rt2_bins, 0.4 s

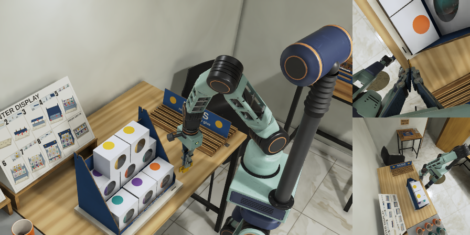R 319 -6 103, -1 -2 -100, 86 -51 0, 3. Base. Camera -36 1201 1388, 25 -72 -64, -91 -40 9

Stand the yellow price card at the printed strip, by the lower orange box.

0 139 172 106 127 122 183 255 128 128 128
